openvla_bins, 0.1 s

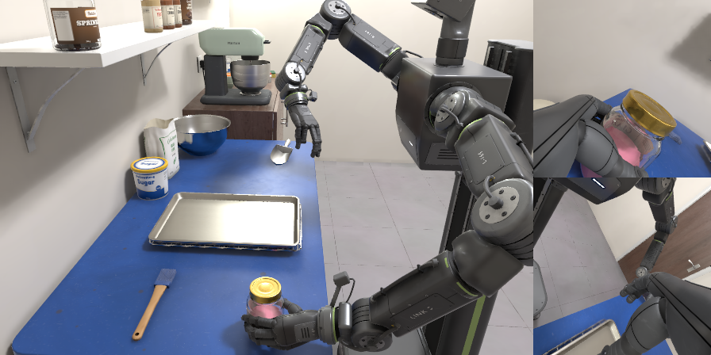R 107 -76 1063, -7 95 30, 44 30 -85, 76, tips 13 -5 105, 20 84 105, 5 83 105, -8 34 55, -18 33 50. L -4 257 762, -61 -6 79, 77 -26 58, 65, tips 13 -1 105, 17 -81 106, 3 -77 105, -11 -78 102, -23 -78 90. Camera 599, 0 -91 -42

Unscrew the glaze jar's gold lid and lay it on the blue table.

128 128 128 128 128 128 239 128 128 128 128 128 128 128 128 128 128 128 128 128 128 128 128 125 127 128 128 128 155 128 128 128 128 128 128 128 128 128 128 128 128 128 128 128
